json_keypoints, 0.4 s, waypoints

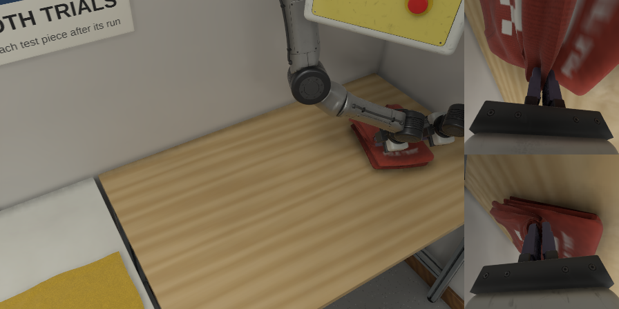R 314 -166 79, 43 38 -82, -62 -53 -57, 7. L 217 -54 80, 44 37 -82, -62 -54 -57, 8. Base. Camera -895 -147 998, 62 36 -70, 50 -87 0
{"right": {"points": [262.5, -211.6, 177.4, 322.5, -159.0, 86.8, 305.6, -173.5, 71.2]}, "left": {"points": [164.2, -98.5, 178.2, 208.0, -61.2, 72.0, 225.2, -46.3, 88.0]}, "base": [0.0, 0.0, 0.000]}

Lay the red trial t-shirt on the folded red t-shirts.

{"right": {"points": [258.6, -214.0, 176.5, 317.7, -163.1, 84.4, 302.1, -176.7, 70.3]}, "left": {"points": [161.9, -101.1, 177.5, 204.6, -64.2, 70.9, 220.3, -50.6, 84.8]}, "base": [-0.1, 0.0, 0.000]}
